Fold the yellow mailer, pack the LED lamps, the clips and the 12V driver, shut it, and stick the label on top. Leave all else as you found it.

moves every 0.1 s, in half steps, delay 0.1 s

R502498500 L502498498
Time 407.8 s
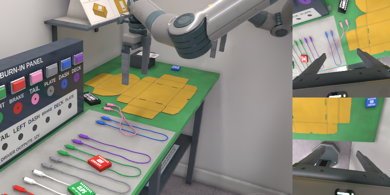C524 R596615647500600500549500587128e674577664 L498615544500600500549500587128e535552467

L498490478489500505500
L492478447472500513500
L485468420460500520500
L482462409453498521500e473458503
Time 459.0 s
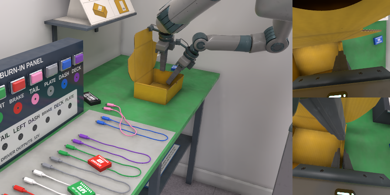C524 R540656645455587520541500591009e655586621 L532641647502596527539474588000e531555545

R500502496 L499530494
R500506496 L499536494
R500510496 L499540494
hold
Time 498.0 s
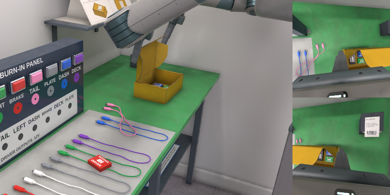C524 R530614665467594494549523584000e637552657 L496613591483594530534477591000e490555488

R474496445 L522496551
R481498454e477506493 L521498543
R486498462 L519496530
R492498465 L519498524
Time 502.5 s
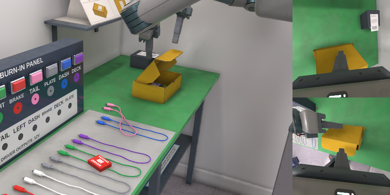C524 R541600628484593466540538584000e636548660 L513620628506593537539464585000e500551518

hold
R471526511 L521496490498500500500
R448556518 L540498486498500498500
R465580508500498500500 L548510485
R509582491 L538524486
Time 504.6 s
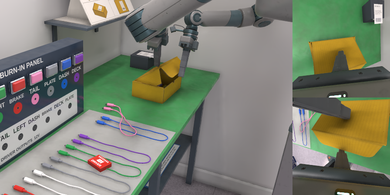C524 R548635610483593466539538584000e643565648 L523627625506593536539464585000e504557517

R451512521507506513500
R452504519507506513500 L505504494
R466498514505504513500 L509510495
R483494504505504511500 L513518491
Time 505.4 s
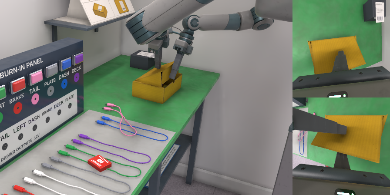C524 R541638613473592472539537584000e643567646 L524630624506593536539464585000e505560516

R528492485 L507532495
R536484480 L502534496
R551470474 L496534498
R560462470 L492532501
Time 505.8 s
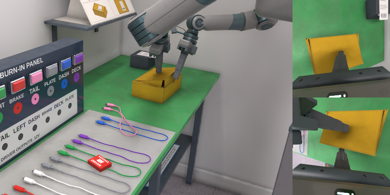C524 R545637611472592472539537584000e647566647 L526635624507593536539464585000e506561516

R545468477 L492528501
L496520500
R505494494 L498512498
L498506498500500500500
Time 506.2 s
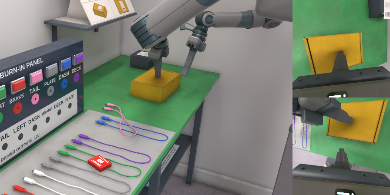C524 R553632608472592473539537584000e654564648 L525640624507593536539464585000e508562516

hold
hold
hold
hold
R495502546520484500500 L489490495498500500500
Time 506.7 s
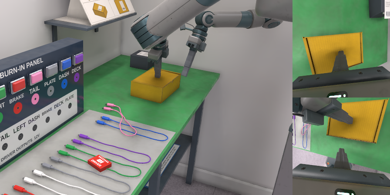C524 R553632608472592472539537584000e654564648 L525641624507593536539464585000e509562517

R488506593542468499500 L473476491492502501500
R481508631557458498500 L445468484486502500500
R481506635561454497500 L426468480478504500500
R483504637563454497500 L411472472474504499500
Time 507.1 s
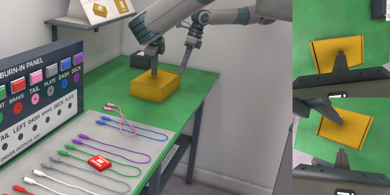C524 R550634624476597490522515596000e649561651 L519637622507595530540469586000e506559518

R481502635563454499500 L411472472472504499500
R481502637563454499500 L436478477480502500500
R479502636563454499500e482474518
R477500634563456499500
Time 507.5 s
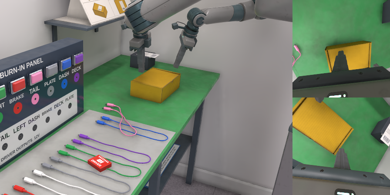C524 R547635649475595520493477597000e645556655 L504633618509598516541482589000e503551523

R477498634563456499500
R475496632563456499500
R475496632563454499500
R473496630563454499500
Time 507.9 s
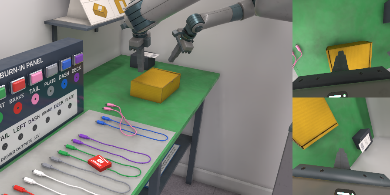C524 R541635677465580549465440572000e644552658 L504633618509598515541482589000e503550524

R474494628563454499500
R472494626563454499500
R475494618559456498500
R483496579540470498500e490504497
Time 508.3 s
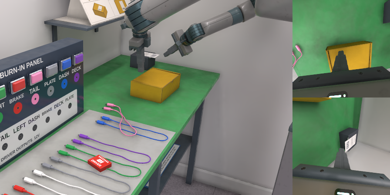C524 R537634697451561562450422538000e644552658 L504633618509598515541482589000e503550524

hold
hold
R500498496
R500498496
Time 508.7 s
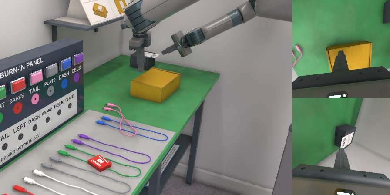C524 R535634705445553565447418522000e644552658 L504633618509598515541482589000e503550524

R498500498500500500537
R487508505500498500500
R477518511500496500500
R464520518
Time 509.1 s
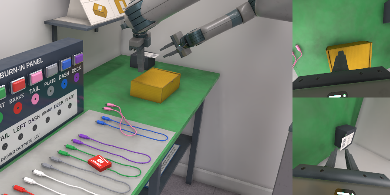C524 R534635706445553564447418522037e643552658 L504633618509598515541482589000e503550524

R460516520500498500500
R454508517
R458500515
R471496509
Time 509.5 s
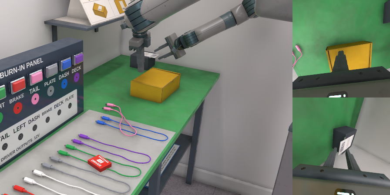C524 R526639709444553563447418522037e635555655 L504633618509598515541482589000e503550524

R486496502
hold
hold
hold
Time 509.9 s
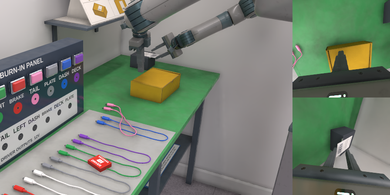C524 R523638710444553563447418522037e631555655 L504633618509598515541482589000e503550524

hold
hold
R502494496
hold
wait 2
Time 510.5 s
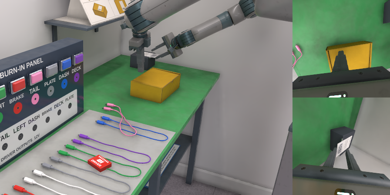C524 R523638710444553563447418522037e632555655 L504633618509598515541482589000e503550524

R502498498500500500463
hold
R500496498
R500496498
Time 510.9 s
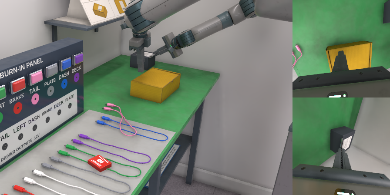C524 R523637710444553563447418522000e632555655 L504633618509598515541482589000e503550524

L500498498
hold
R502498498
R498482498
R494462499
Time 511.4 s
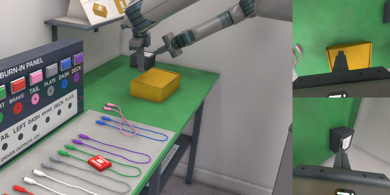C524 R523638710444553563447418522000e632555655 L504633618509598515541482589000e503550524

R488442503
R484434502
R484428496
R490426483e506462523
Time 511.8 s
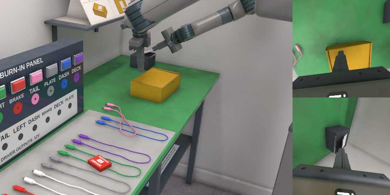C524 R521630711444553563447418522000e632551658 L504633618509598515541482589000e503550524

R498444443e510478515
R505468404500502500500e512500501
R510488374e507520489
R511494366e502530482
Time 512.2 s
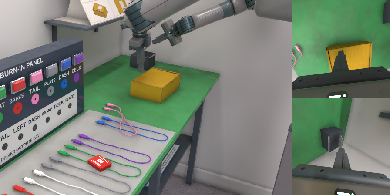C524 R521620700444554563447418522000e636547660 L504633618509598515541482589000e503550524

R511496364502504500500e494534479
R511498364e489538475
R511496366500504500500e481540472
R511496366500504500500e479542468
